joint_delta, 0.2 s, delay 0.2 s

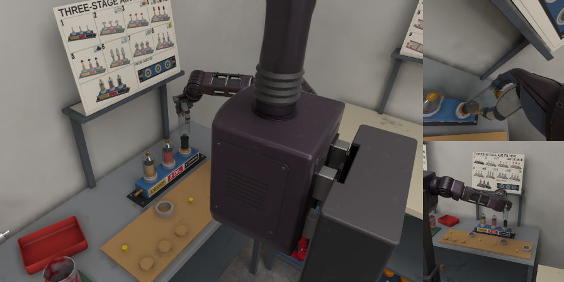R joints 39 62 -44 85 40 -61 53, 535 -429 222, 0 0 -100, 87 -50 0, 38, tips 13 11 104, 20 62 105, 6 61 105, -9 36 47, -18 35 42. Torso joints 851. Base. Camera -91 410 852, 42 -70 -58, -85 -53 2

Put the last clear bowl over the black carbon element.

R489488497477489523500485t501514498i499493499m500493498r500499501l500500500 B500500500
